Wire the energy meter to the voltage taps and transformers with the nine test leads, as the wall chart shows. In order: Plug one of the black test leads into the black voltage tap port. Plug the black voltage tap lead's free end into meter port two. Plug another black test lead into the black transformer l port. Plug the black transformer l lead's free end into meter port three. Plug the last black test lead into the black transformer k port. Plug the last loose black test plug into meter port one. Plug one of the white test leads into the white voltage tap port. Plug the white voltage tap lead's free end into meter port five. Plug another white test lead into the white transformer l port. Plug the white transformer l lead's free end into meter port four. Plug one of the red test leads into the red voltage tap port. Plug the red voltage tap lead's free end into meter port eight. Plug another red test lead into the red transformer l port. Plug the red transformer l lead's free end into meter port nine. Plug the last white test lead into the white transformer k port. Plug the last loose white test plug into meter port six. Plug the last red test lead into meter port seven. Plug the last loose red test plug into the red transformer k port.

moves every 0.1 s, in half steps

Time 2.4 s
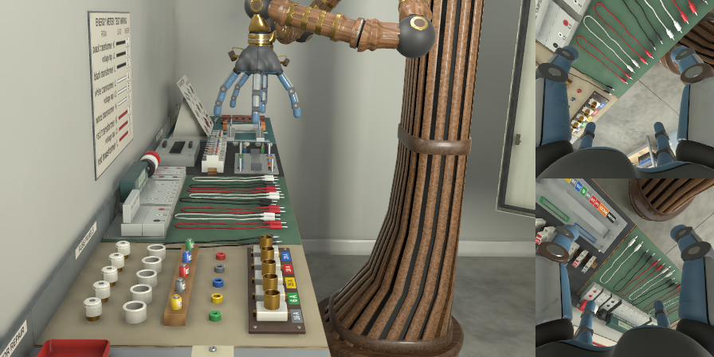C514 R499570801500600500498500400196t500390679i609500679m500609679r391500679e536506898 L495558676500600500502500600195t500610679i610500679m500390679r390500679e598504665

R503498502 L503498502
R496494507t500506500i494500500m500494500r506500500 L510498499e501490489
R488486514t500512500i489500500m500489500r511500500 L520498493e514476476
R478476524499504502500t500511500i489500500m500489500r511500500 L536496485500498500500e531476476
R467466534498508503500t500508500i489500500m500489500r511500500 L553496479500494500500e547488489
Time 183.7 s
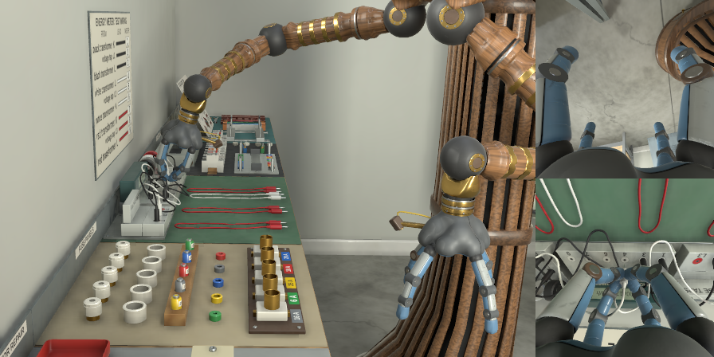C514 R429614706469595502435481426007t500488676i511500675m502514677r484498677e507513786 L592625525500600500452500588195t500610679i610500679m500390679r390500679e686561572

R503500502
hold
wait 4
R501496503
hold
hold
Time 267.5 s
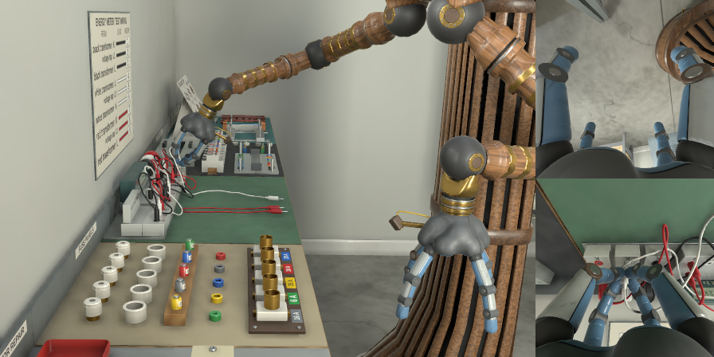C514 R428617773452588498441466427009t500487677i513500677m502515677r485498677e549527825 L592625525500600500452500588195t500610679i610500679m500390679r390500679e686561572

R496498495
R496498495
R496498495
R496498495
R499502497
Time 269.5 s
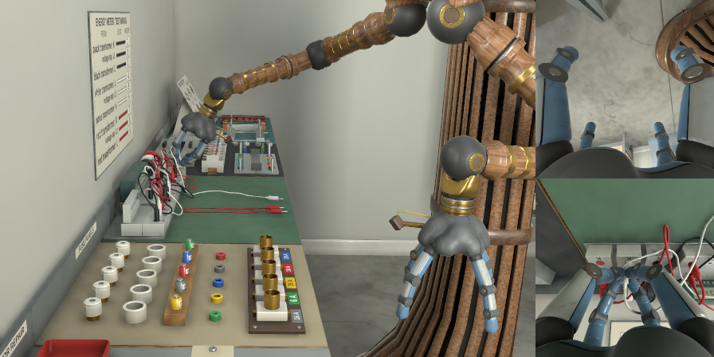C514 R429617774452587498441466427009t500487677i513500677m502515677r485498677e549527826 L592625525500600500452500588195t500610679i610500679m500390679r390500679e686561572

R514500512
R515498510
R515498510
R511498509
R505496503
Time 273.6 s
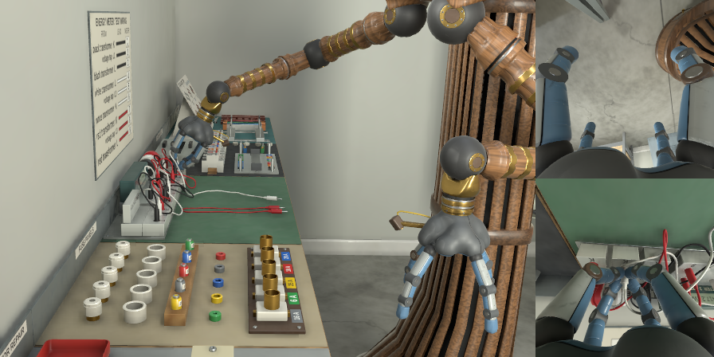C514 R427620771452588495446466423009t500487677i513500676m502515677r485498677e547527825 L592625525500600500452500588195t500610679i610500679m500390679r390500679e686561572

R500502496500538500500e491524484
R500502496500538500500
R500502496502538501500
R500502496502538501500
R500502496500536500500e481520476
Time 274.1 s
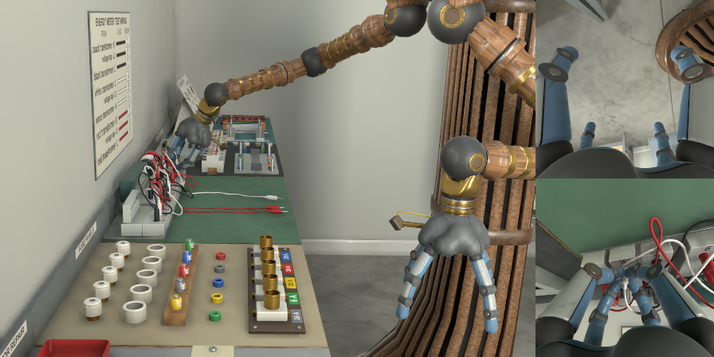C514 R427620771453587512423466447009t500487677i513500676m502515677r485498677e544534820 L592625525500600500452500588195t500610679i610500679m500390679r390500679e686561571

R500502496500534500500
R501502498500532500500
R501502498500520500500
hold
hold
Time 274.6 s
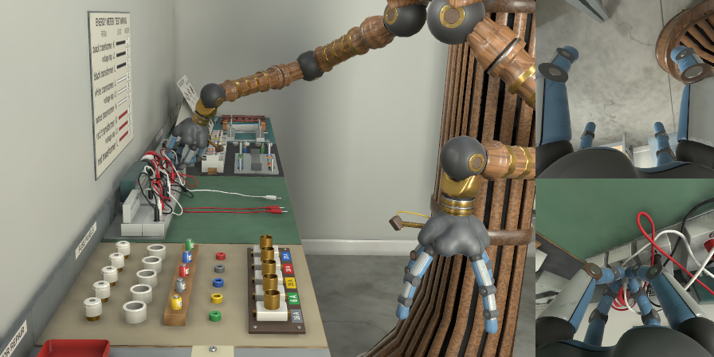C514 R427620771456588520414466462009t500487677i513500676m502515677r485498677e541537815 L592625525500600500452500588195t500610679i610500679m500390679r390500679e686561572

hold
R502504501
R502508501
R502512501
R502516501
R500518500
R500518500
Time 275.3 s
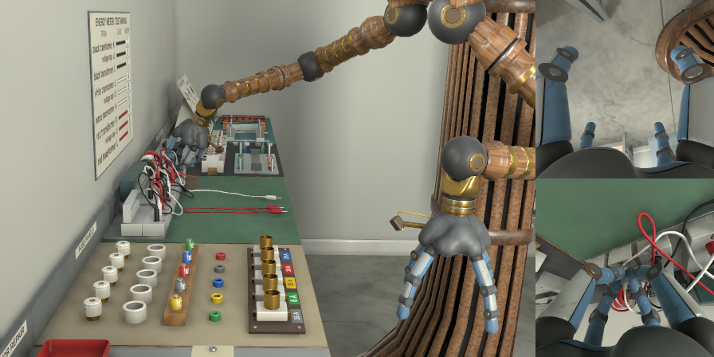C514 R427621771456587520414466462009t500487677i513500676m501515677r485498677e541538815 L592625525500600500452500588195t500610679i610500679m500390679r390500679e685561571

R500514500500500500500
hold
hold
R502508501t500513492i480499487m499478486r522502486
R502506501t500501497i494499495m499492494r508502494
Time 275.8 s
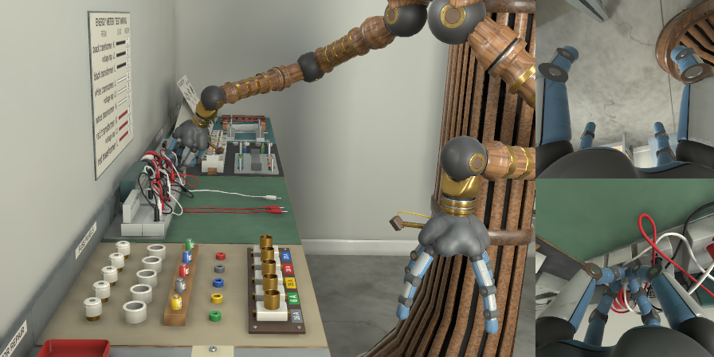C514 R427622771456587521414466462009t500487676i513500676m501515677r485498677e541538815 L592625525500600500452500588195t500610679i610500679m500390679r390500679e685561571

R500504500t500488501i511500501m499508500r492502500
R502502501t500484503i516500503m499514502r486502502
R504496500t500484504i518500504m499515503r485502503
R506488501t500484505i510500502m499513503r491501502
R506480501t500486504i505500501m499509502r497500501
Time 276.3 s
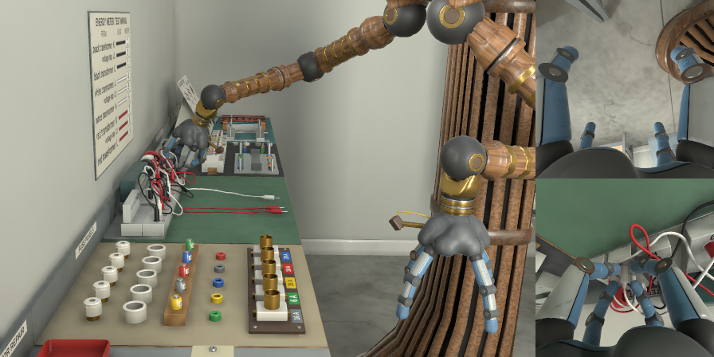C514 R427621771456587520414466462036t500473678i529500679m500529679r470500679e541537815 L592625525500600500452500588195t500610679i610500679m500390679r390500679e686561572

R506470501t500497502i497500500m499500501r503500500
R512452495t500508497i491500496m500490496r509500496
R524440486499500497500t500523489i473500485m500471484r527500485e498468515
R549442474496496486500t500504500i499500501m500497500r501500501e497462517
R571454462493494476500t500504498i493500497m500493497r507500497e498466515
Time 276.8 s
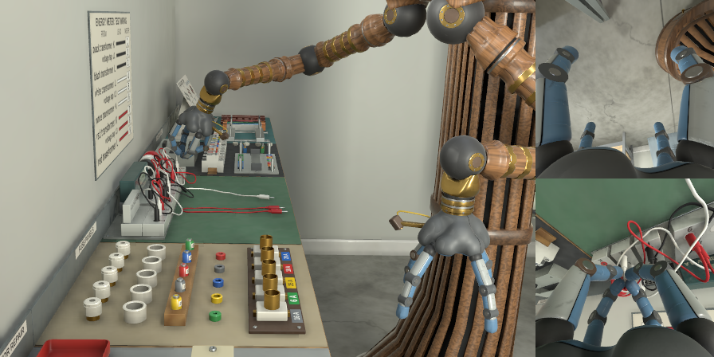C514 R433609767459589519413469461012t500482674i513500672m500514671r487500672e542531819 L592625525500600500452500588195t500610679i610500679m500390679r390500679e686561572

R582474456490494469500t500491505i512500507m500512507r488500507
R585492453488492464500t500495503
R585500453487490461500
R584504455489490462500t500499501e490500492
R585508453488492464500m500501501e489500491
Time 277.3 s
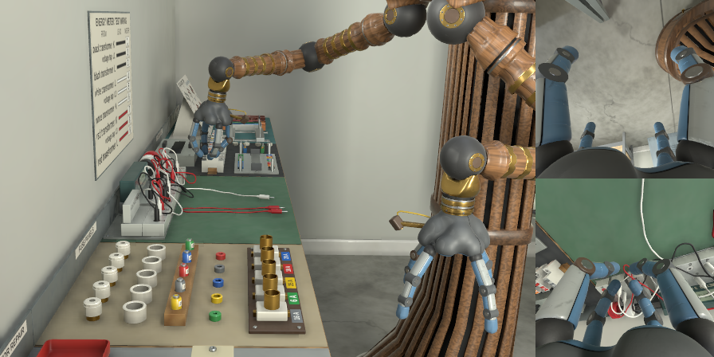C514 R456606755488599507411492456032t500474679i525500678m500525678r475500678e542529820 L592625525500600500452500588195t500610679i610500679m500390679r390500679e686561572

R585508453486492463500
R584510455487492461500
R582514454489492462500
R582518454488490464500
R579520457488490464500e491526479
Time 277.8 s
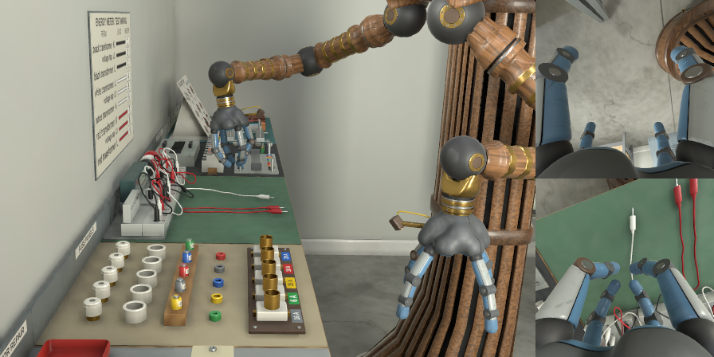C514 R480610742521598496416516449032t500474679i525500678m500526679r475500678e540534816 L592625525500600500452500588195t500610679i610500679m500390679r390500679e686561572

R572522460491494470500e495524481
R562522466493496480500e501524487
R549518474495498488500
R533514482
R516506491
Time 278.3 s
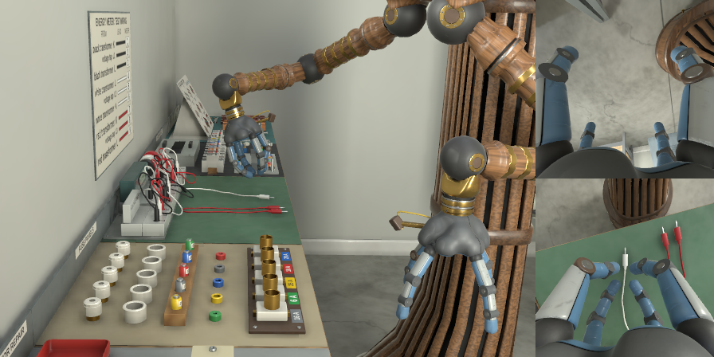C514 R495615733536593492421526445032t500474679i525500678m500526679r475500678e541539814 L592625525500600500452500588195t500610679i610500679m500390679r390500679e686561572

hold
hold
R510500499498500495500
R520502497497500489500
R523506496497500485500
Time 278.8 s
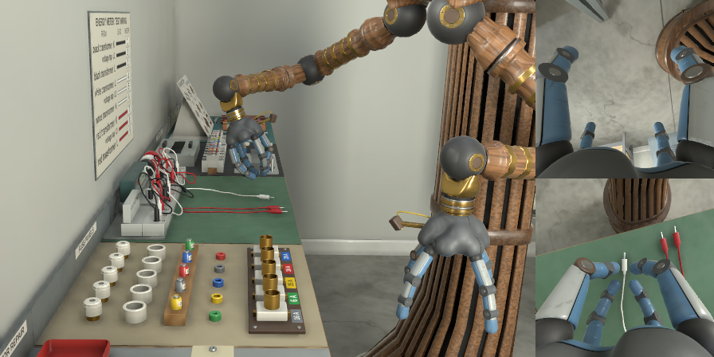C514 R497615733539592491422528445032t500474679i525500678m500526679r475500678e541541813 L592625525500600500452500588195t500610679i610500679m500390679r390500679e686561572

R521510496496500479500
R516522495494500474500e476502478
R510532499494500469500e464490473
R503536502494502469500e466500467
R500538500494502474500
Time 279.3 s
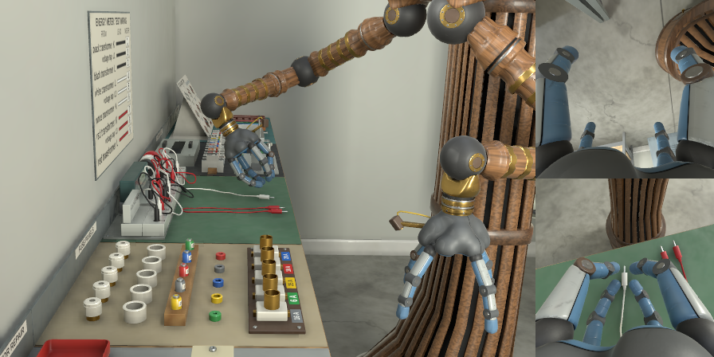C514 R501620731560579487430543443032t500474679i525500678m500526679r475500678e535542807 L592625525500600500452500588195t500610679i610500679m500390679r390500679e686561572

R502544501496500486500
R503544502499500497500
R504534500500500500500
R502520501t500503500i498500500m500497500r502500500
R500510500t500505500i496500500m500495500r504500500
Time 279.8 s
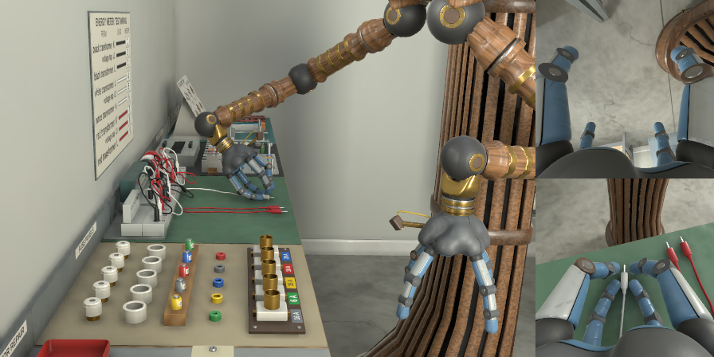C514 R502631731567572485434549442030t500475679i525500679m501524679r476500678e534547801 L592625525500600500452500588195t500610679i610500679m500390679r390500679e686561572

R502506501t500505500
Rt500505500i496500500m499496500r503501501
R504504500t500505500i496500500m499496500r503501501
R504506500t500505500i496500500m498501500r499502501
Rt500505500i495500500
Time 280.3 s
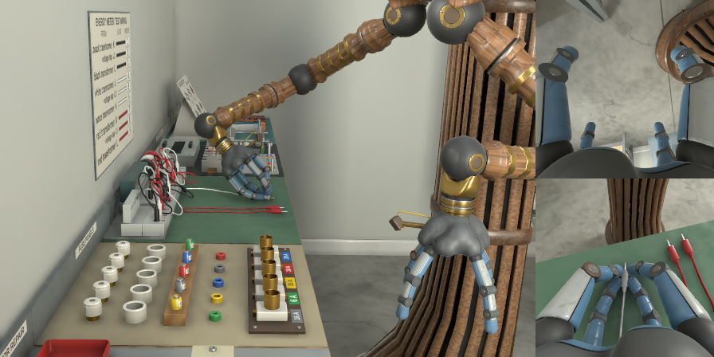C514 R501632731567573485434548442016t500483679i519500679m502518678r481497678e534547801 L592625525500600500452500588195t500610679i610500679m500390679r390500679e686561572

R504504500t500505500i495500500
R504504500i495500500
Rt500501499i499500499m498501500r500503500
Rt500503498i495500497m497496499r504503499
R505496498t500504497i495500496m497495498r505503498
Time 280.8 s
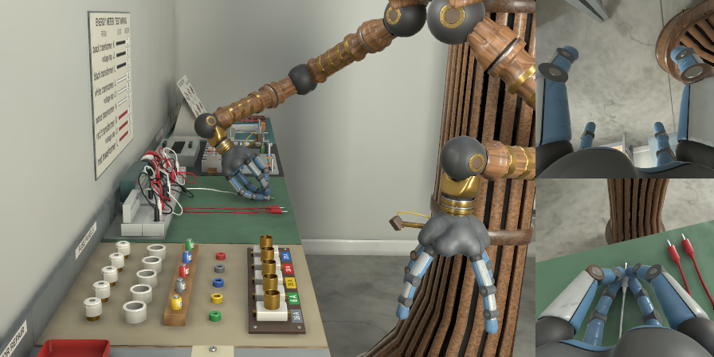C514 R501632731567573485434548442011t500488678i514500678m503519677r482497677e534548801 L592625525500600500452500588195t500610679i610500679m500390679r390500679e686561572

R505488496m497495498r505503498
R507480488t500500499i499499500m498498499r502502499
R509474475500498500500t500499500e490490497
R513474459500494500500e482490488
R518478446500490500500i499499499e477496476
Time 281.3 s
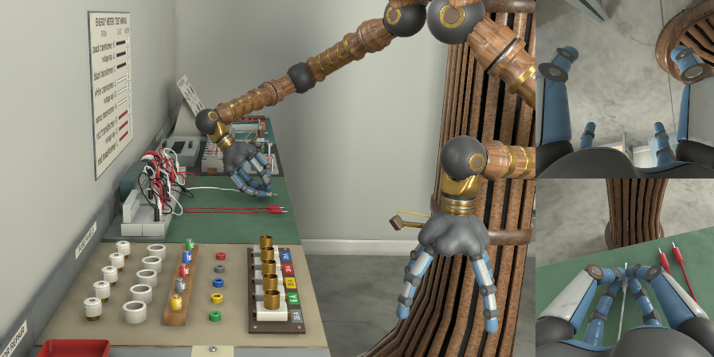C514 R503627726567573486435548441010t500489677i513501677m502518678r482498678e532546800 L592625525500600500452500588195t500610679i610500679m500390679r390500679e686561572

R520484435500486500500t500503499i496499497m498495497r505502497e472502464
R522488428500486500500e468504455
R522496432498488499500t500501500i500499500m497498499r502503499e471506454
R520502440498490499500i500499500
R516508454
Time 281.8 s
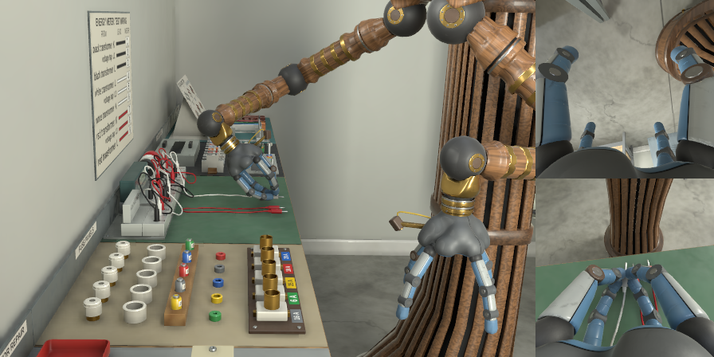C514 R508625708568573495443549434010t500489677i513501677m502518677r482498677e524547789 L592625525500600500452500588195t500610679i610500679m500390679r390500679e686561572

R512510466m498498499r502502499
R509512480
R505510491
R503506499
hold
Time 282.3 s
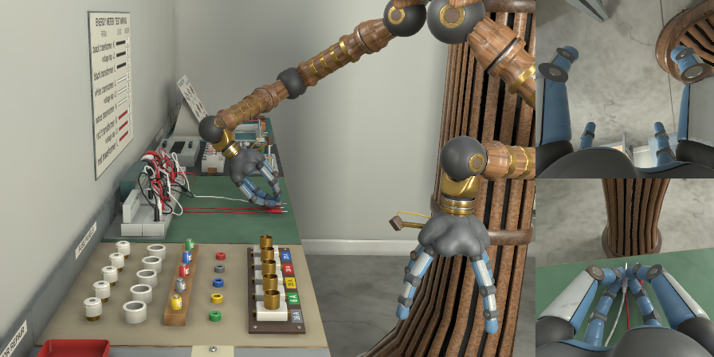C514 R510628702569573495444549433010t500489677i513501677m502519678r482498678e524550785 L592625525500600500452500588195t500610679i610500679m500390679r390500679e686561572

hold
R502498501
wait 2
R501500503t500498500i501499500m498498499r501502499
R499502502t500493501i505499501m498500500r499502500
R499504502t500491501i507499502m498502501r498502501
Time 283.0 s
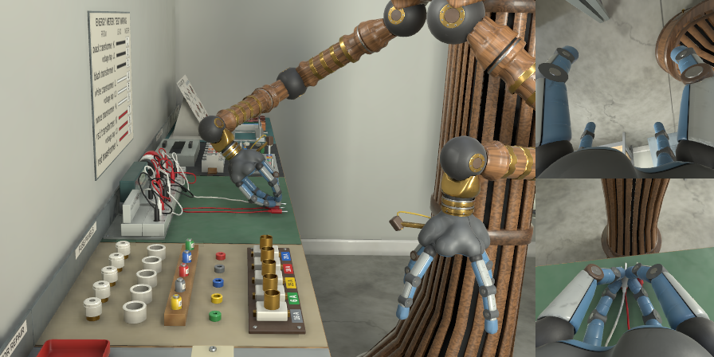C514 R510628702569573495443548433013t500486678i514500677m502519678r481498678e524550785 L592625525500600500452500588195t500610679i610500679m500390679r390500679e686561572

R499506502t500493501i507500502r498502501
R501510503i504500501m498502501
R501512503t500500501i499500500m498501500
R502508501t500505498i492500496m499493497r507502497
Rt500512494i482500491m500483491r517501491
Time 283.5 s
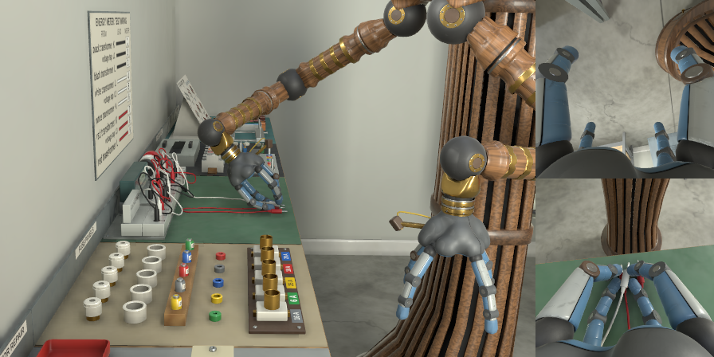C514 R509631702569573494443548433019t500481679i518500678m500520678r480498678e524551784 L592625525500600500452500588195t500610679i610500679m500390679r390500679e686561572

R502500501t500517490i475500485m500475485r525502485
R502498501t500511493i481501488m499481488r520502488
R501496503t500504497i490501494m498490494r511504494
R501490503t500506497i488501493m498487493r513504493
R502484505t500512493i480500487m498479487r522503486
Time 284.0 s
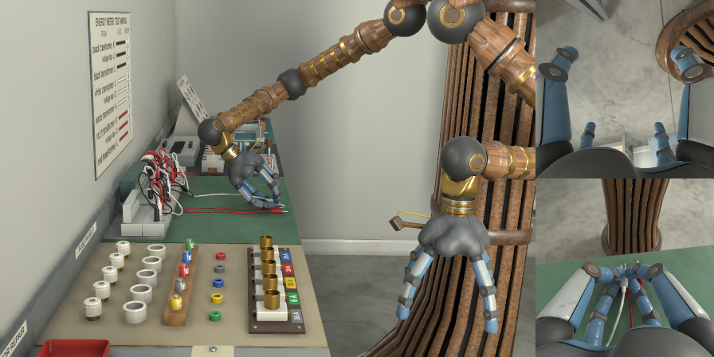C514 R509630702569573495443548433010t500487675i513500676m502516676r484497677e524550784 L592625525500600500452500588195t500610679i610500679m500390679r390500679e686561572

R502478508t500513492i478500486m498477485r523503485
R497474514
R491470520r523503485e492478514
R483470527i479500485e490472515
R479474530e486466513
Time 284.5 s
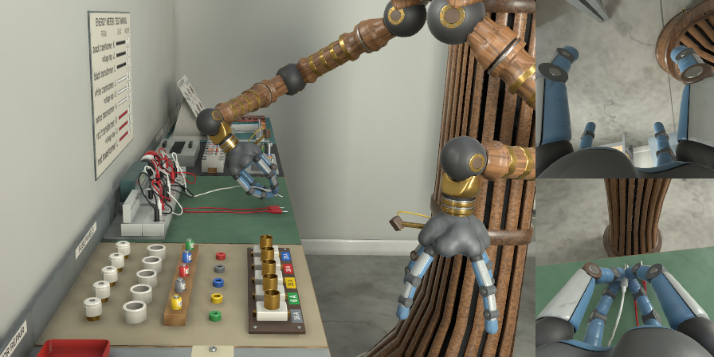C514 R508624706568573494443548433008t500488675i512500676m502515676r484496676e523546788 L592625525500600500452500588195t500610679i610500679m500390679r390500679e686561572

R488484518e487474507
R496494507e494492499
R502498501
hold
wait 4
R503500504
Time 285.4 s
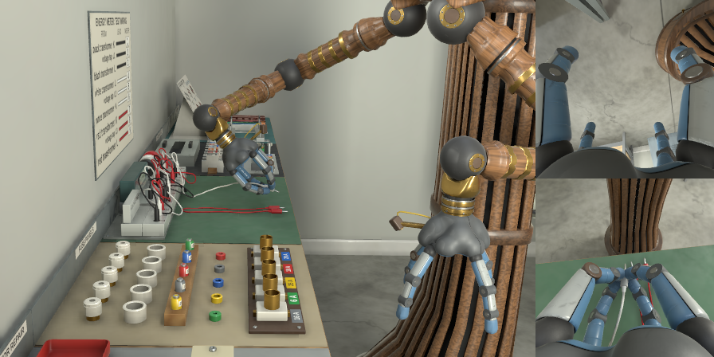C514 R505621708569573494443548433008t500488675i512500676m502515676r484496676e521543789 L592625525500600500452500588195t500610679i610500679m500390679r390500679e686561572

hold
hold
hold
R498486503
R490472510501500503500
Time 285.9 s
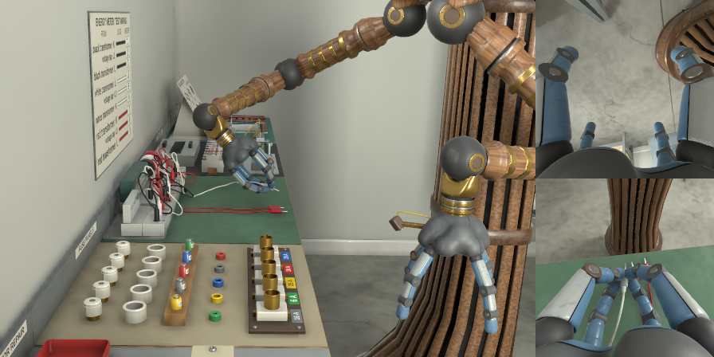C514 R504619709568573495443548433008t500488675i512500676m502515676r484496676e522542790 L592625525500600500452500588195t500610679i610500679m500390679r390500679e686561572

R476464523501498507500
R464460532500498512500
R454462538500498521500
R448466540501498530500e502452538
R446470539503498536500e504450539
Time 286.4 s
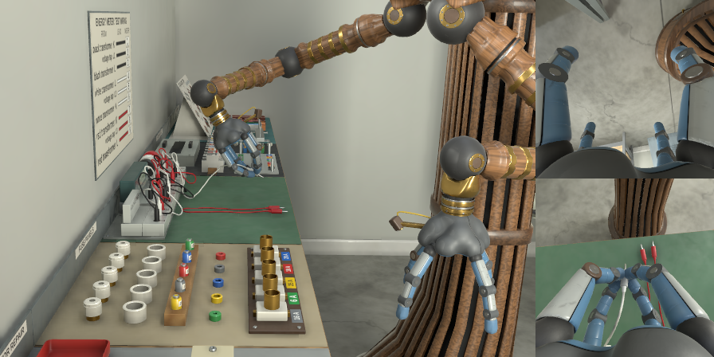C514 R492610718553585497436537433008t500488675i512500676m502515676r484496676e521533797 L592625525500600500452500588195t500610679i610500679m500390679r390500679e686561572

R445472533503496536500
R443474528501496535500
R443476525503498536500
R440478522502498538500
R438478516502496538500e506470522
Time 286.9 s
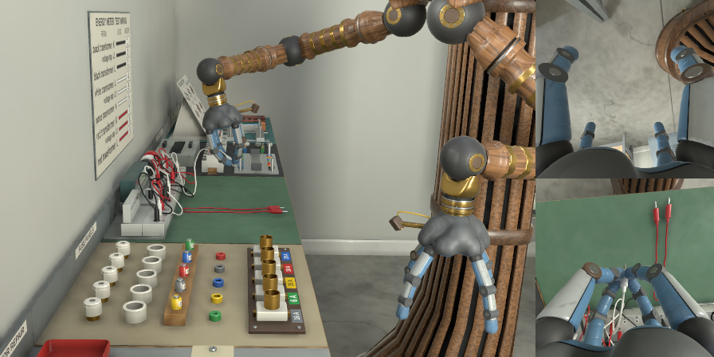C514 R474604725521598500429515431008t500488675i512500676m502515676r484496676e524523805 L592625525500600500452500588195t500610679i610500679m500390679r390500679e686561572

R438482509503496536500e503474515
R438484505503498536500e503482511
R436486499502498538500e504488509
R437490495502496538500e499492502
R438494488502496538500e498498499
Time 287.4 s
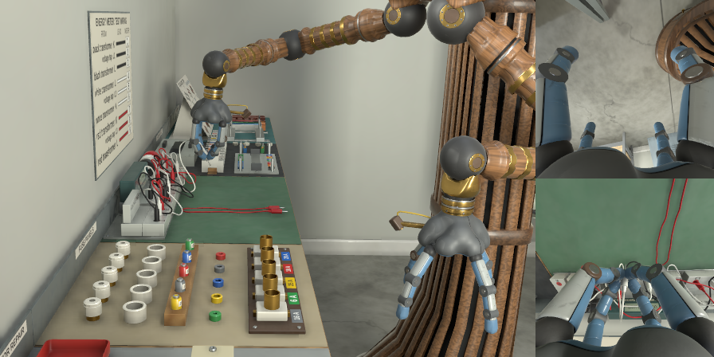C514 R454601726487599503430493429008t500488675i512500676m502515676r484496676e524518808 L592625525500600500452500588195t500610679i610500679m500390679r390500679e686561572

R436496483502498538500i479500486m498477485r523504485e495504493
R438500480502498538500e496512491
R440510476500496537500e494518485
R438524472502496533500
R439540473502498529500
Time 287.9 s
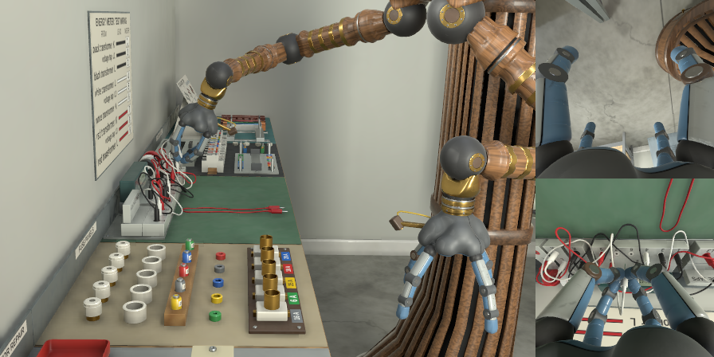C514 R435603719457590504438473427008t500488675i512500676m502515676r484497676e522521804 L592625525500600500452500588195t500610679i610500679m500390679r390500679e686561572

R455552478499500518500
R473554487
R490546494e496524482
R500530500501500503500e499514490
R504514500e500508496
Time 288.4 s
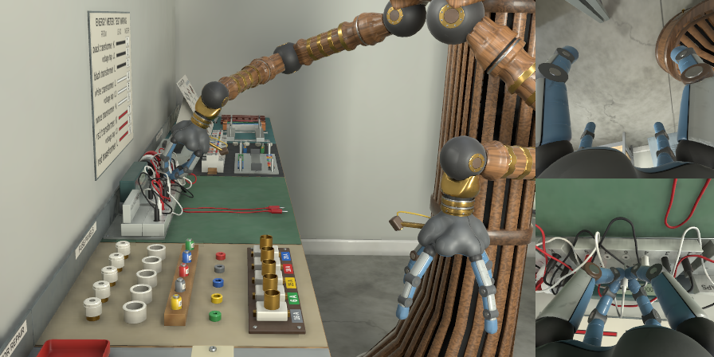C514 R429614716452588504439470427008t500488675i512500676m502515676r484497676e520529798 L592625525500600500452500588195t500610679i610500679m500390679r390500679e686561572

hold
hold
R502500501
hold
hold
R502508501499500502500
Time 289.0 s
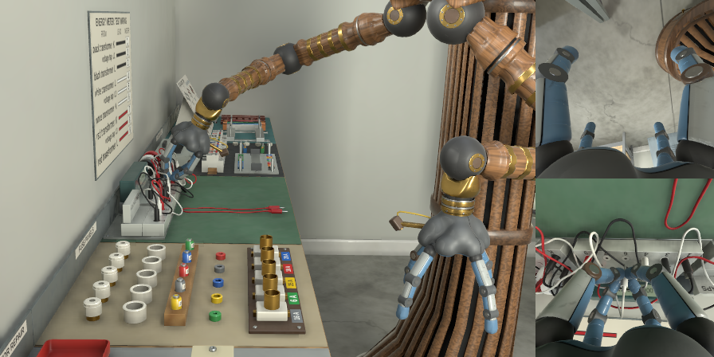C514 R429615716451587504439469427008t500488675i512500676m502515676r484497676e520530798 L592625525500600500452500588195t500610679i610500679m500390679r390500679e686561572

R502516501498500503500
R503516502498500503500
R503512502
R503512502
R502510501
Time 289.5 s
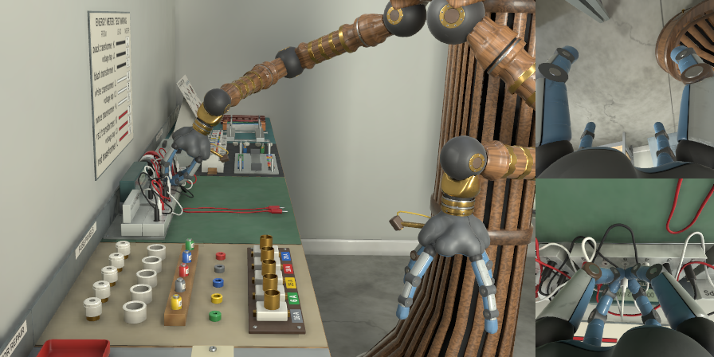C514 R429619716450586503440467427008t500488675i512500676m501515676r484496676e522533798 L592625525500600500452500588195t500610679i610500679m500390679r390500679e686561572

R502506501
R502504501
hold
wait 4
R502502501
R502508501
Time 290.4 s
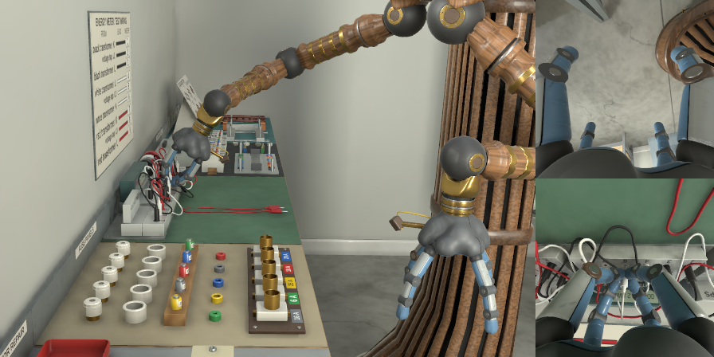C514 R429620716450586503439467427008t500488675i512500676m501515676r484496676e522533798 L592625525500600500452500588195t500610679i610500679m500390679r390500679e686561572

R502512501
R502514501
R502514501
R502514501
R502516501
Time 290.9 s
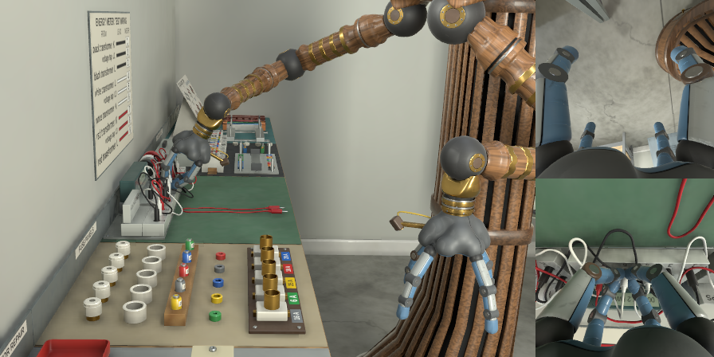C514 R429622716450586503440467428008t500488675i512500675m500516676r484496676e522535797 L592625525500600500452500588195t500610679i610500679m500390679r390500679e686561572

R502520501503500499500
R502520501
hold
R502514501
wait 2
R502510501t500511493i481500487m500478486r522504486
R502506501t500502498i492500494m500489493r511504493
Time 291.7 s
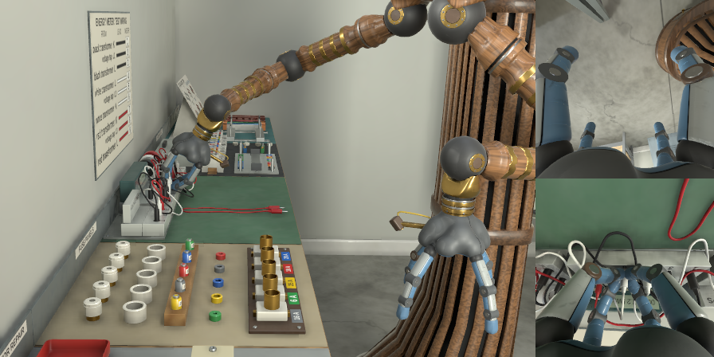C514 R429623716450586503439467428008t500488675i512500675m500516676r484496676e522536796 L592625525500600500452500588195t500610679i610500679m500390679r390500679e685561571

R502504501t500489502i509500501m500505500r495504500
R502502501t500483504i517500504m500513503r487504503
R504498500t500482504i518499504m500514503r486504503
R506492501t500483505i517499504m501513503
R506486501t500486505i515499504m501509502r496500501
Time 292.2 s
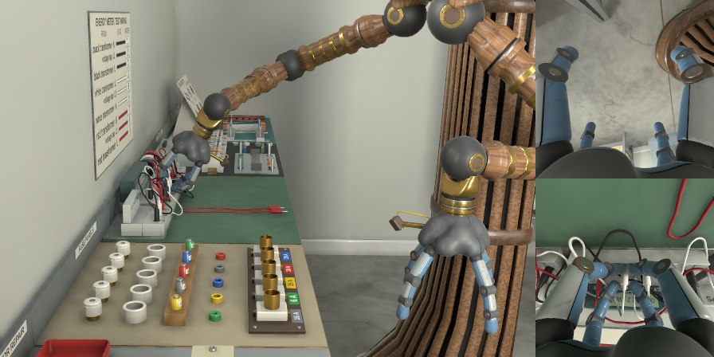C514 R429622716450586504439468427035t500474677i525501677m499529678r471500679e522535797 L592625525500600500452500588195t500610679i610500679m500390679r390500679e686561572

R507474499t500495503i504499503m501500501r503500500
R513454498501500498500t500505498i492500497m501490496r509500496e493474508
R523440496500500496500t500521490i470500485m501471485r527500485e490462510
R545442493500500484500t500531481i457500470m501459471r540500472
R567454487501500473500t500498503i506500504m500506504r493500505
